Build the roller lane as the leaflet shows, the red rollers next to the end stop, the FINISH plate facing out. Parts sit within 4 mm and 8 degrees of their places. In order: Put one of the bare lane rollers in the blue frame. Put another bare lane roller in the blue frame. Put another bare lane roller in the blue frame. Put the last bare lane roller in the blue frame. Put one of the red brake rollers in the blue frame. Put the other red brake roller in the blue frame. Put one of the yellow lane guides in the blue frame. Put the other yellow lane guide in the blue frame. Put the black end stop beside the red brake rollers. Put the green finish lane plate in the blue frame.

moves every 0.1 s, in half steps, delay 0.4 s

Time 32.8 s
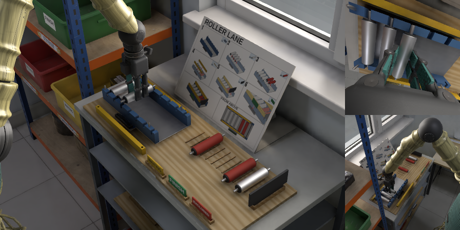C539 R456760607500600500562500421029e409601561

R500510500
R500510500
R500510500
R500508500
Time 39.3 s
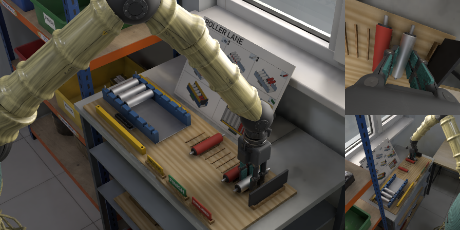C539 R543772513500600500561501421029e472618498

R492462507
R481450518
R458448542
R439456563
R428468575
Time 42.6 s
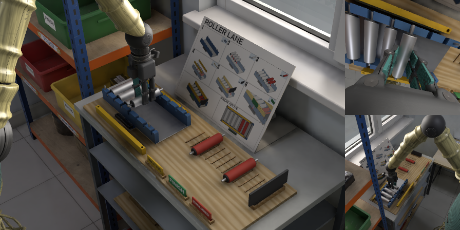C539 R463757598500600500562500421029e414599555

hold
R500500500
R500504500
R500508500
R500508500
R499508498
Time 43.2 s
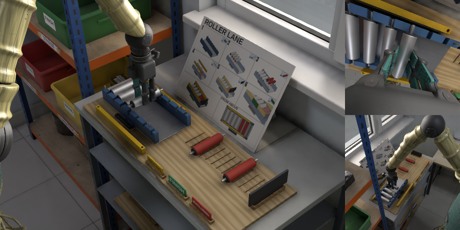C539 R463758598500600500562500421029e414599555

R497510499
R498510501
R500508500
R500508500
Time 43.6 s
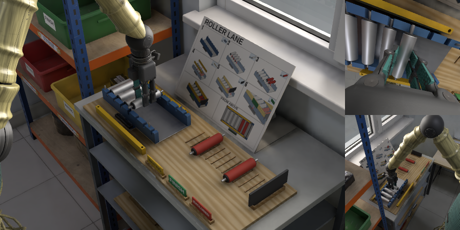C539 R463759598500600500562500421029e415600556

R500510500
R500510500
R500510500
R498508501
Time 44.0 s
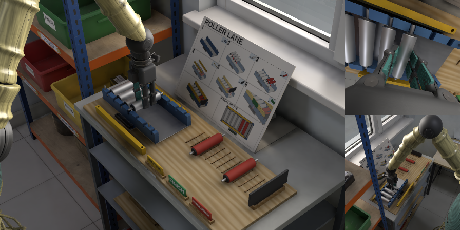C539 R463762598500600500562500421029e416601557

R498508501
R500506500
hold
R500500500
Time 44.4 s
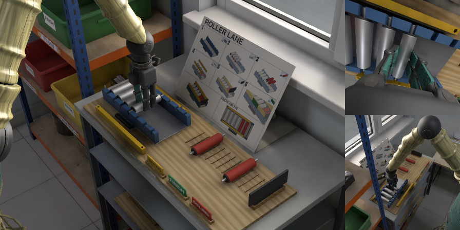C539 R463764598500600500562500421029e417603558

hold
hold
R500500500500500500510
R500498500500500500504
R500496500
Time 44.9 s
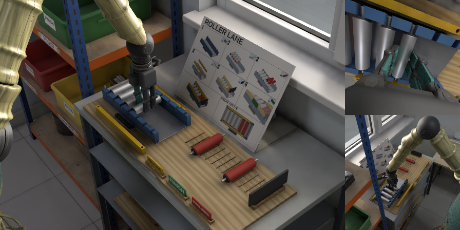C539 R463765598500600500562500421029e418603558

R498492501
R498484501
R499476498
R505464492
R515454483
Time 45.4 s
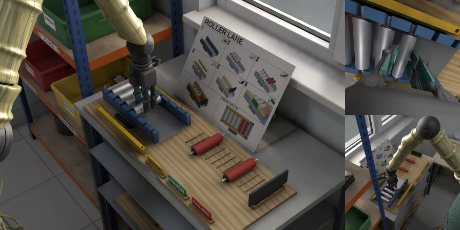C539 R463765598500600500562500421033e418603558

R537452462
R555462438500500500503
R570476426
R575488422
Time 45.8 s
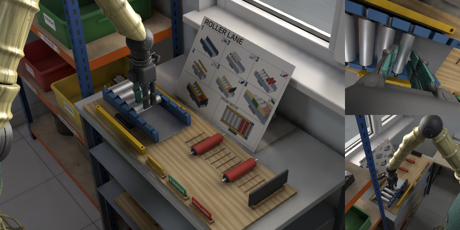C539 R463761598500600500562500421033e416600555

R573494422
R573494422e545500457
R573494422e543500455
R574494420e544502453
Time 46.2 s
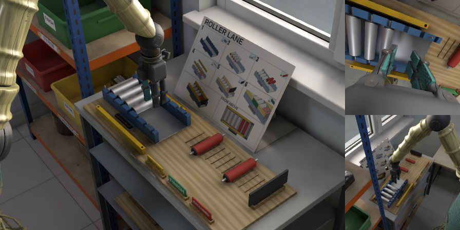C539 R472752588500600500562500421036e420595544

R574498420
R571500423500502500500
R561512436
R547524450
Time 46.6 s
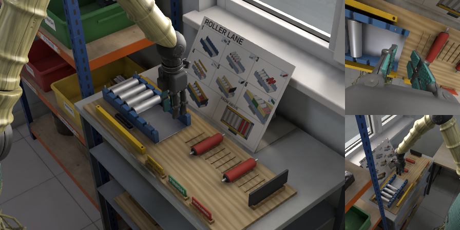C539 R490750569500600501562501421036e431594533

R525528471497500499500
R511522489
R500514500
R498510501
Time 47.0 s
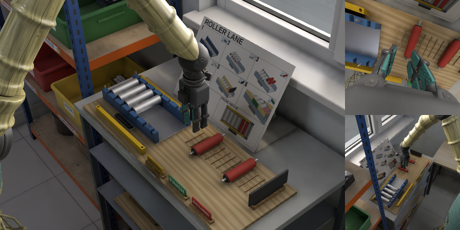C539 R503750554499600501561501421036e442596521

R498506501
hold
R498500501
hold
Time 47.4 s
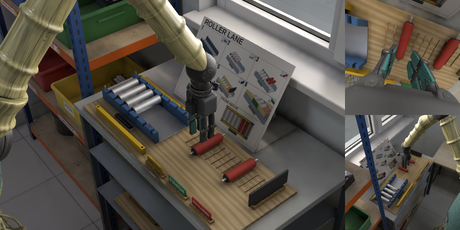C539 R508756548500600500561500421036e447599521

hold
hold
R508510510
R516522519
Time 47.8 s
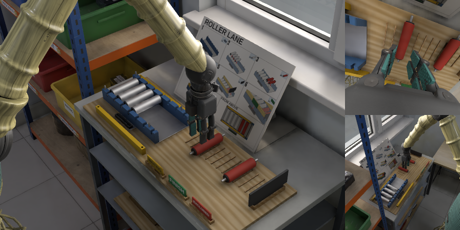C539 R508757548500600500561500421036e447600521

R519536522
R518544519
R511542511
R503536503
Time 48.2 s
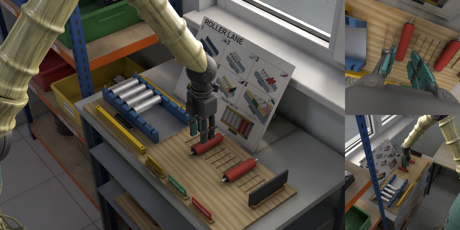C539 R509759550500600500561500421036e448601522

R500526500
R498516501
R498508501
R497506499
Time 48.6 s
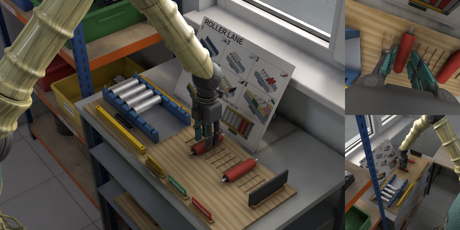C539 R513767553499600500561500421036e454608526

hold
R500500500
R500498500500500500485
hold
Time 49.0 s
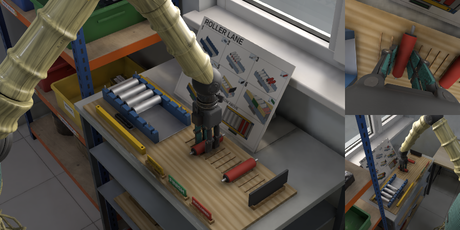C539 R513771553500600500561500421036e456610527

hold
hold
R499498503
R499490503
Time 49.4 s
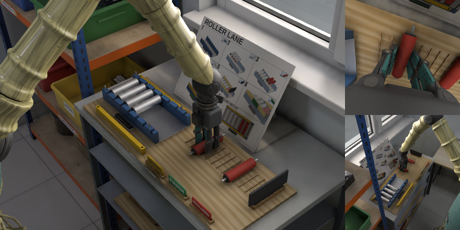C539 R513771553500600500561500421035e457611527

R498478501
R493460505
R485446512
R463438532
R440440549
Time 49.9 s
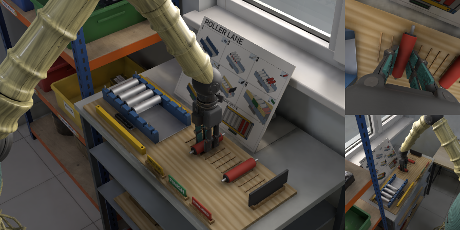C539 R513770553500600500561500421029e456610527

R423452562
R417466569
R415480569
R416484571501498502500
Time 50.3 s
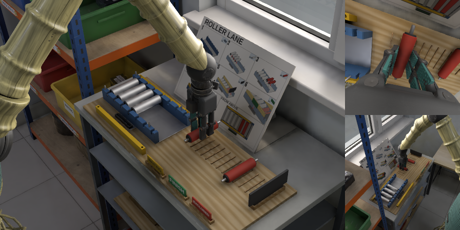C539 R507759558500600500561500421029e449603527

R414486572
R416488571
R424500564
R439516552
